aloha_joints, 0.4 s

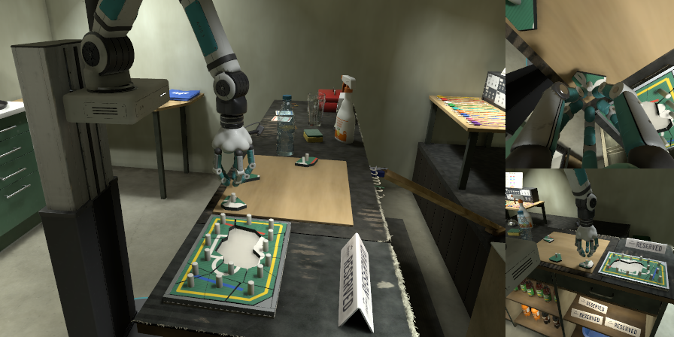R joints 23 30 124 1 26 73, 451 -160 88, 0 0 -100, -10 -99 0, 23, tips 0 -19 146, 19 -6 146, 11 16 146, -12 16 147, -19 -6 146. Torso joints 911. Base. Camera 614 -1094 505, -11 92 -38, 99 12 0
[0.393, 0.516, 2.168, 0.011, 0.460, 1.270, 0.15, 0.000, -0.019, 0.146, 0.019, -0.006, 0.146, 0.011, 0.016, 0.146, -0.012, 0.016, 0.147, -0.019, -0.006, 0.146, 0.911, 0.000, 0.000, 0.000]

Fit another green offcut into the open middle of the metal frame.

[0.390, 0.624, 2.151, 0.004, 0.363, 1.279, 0.09, 0.000, -0.015, 0.146, 0.012, -0.004, 0.146, 0.009, 0.013, 0.146, -0.009, 0.012, 0.147, -0.015, -0.005, 0.146, 0.911, 0.000, 0.000, 0.000]
